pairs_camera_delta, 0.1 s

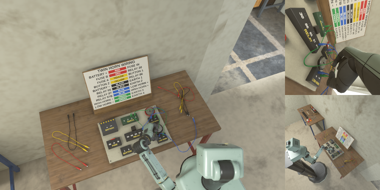R 98 259 1592, 66 23 72, -22 -85 48, 8, tips 22 37 128, 24 77 131, 8 52 89, -13 49 79. Base. Camera 1574, 3 -56 -83

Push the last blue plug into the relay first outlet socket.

position x=+1 y=-2 z=-2 rotation rx=-0.1 ry=+0.3 rz=+1.0 grip=-1 thumb thumb_x=+0 thumb_y=-1 thumb_z=+0 index index_x=+0 index_y=-2 index_z=-1 middle middle_x=+0 middle_y=+0 middle_z=+0 ring ring_x=+0 ring_y=+0 ring_z=+0 | base forward=+0 left=+0 turn_left=+0.0
